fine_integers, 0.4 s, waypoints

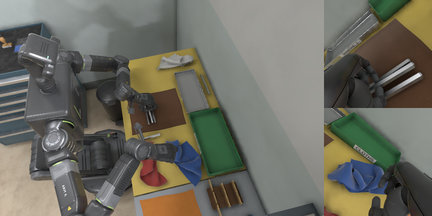R 441 -320 130, -1 0 -100, 100 0 -1, 9, tips 17 30 107, 18 64 108, 7 43 74, -10 40 66, -21 39 59. L 417 -4 18, 0 0 -100, -100 1 0, 2, tips 18 -34 106, 19 -56 108, 6 -45 63, -11 -43 56, -22 -42 51. Base. Camera 407 -621 1037, 7 51 -86, 97 -23 -6
44083,-32031,13032,-22140,-22204,43,934,1723,2957,10670,1754,6446,10771,662,4336,7382,-966,4025,6577,-2103,3936,5908,41729,-390,1771,22142,-22265,-9,152,1809,-3408,10640,1852,-5650,10762,630,-4471,6288,-1059,-4279,5616,-2239,-4197,5068,0,0,0

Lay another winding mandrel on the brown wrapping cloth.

44079,-32029,13038,-22147,-22213,52,939,1714,2951,10670,1759,6439,10767,660,4347,7312,-973,4015,6535,-2077,3938,5921,41689,-435,1070,22205,-22211,-8,0,1854,-3886,10420,1939,-5069,10458,628,-4470,6254,-1077,-4301,5599,-2211,-4193,5030,0,14,-1
